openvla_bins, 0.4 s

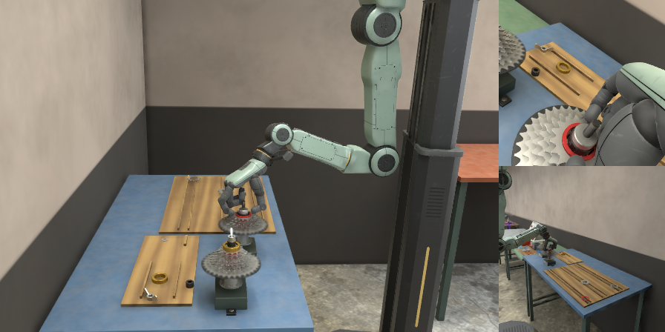R -19 143 1374, 2 100 9, -95 5 -31, 30, tips 21 22 130, 21 91 132, 8 52 84, -13 49 74. Base. Camera 678, 2 -95 -30

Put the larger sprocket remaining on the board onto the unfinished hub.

129 107 122 134 128 129 69 128 127 128 128 128 128 128 128 129 128 127 130 128 128 128
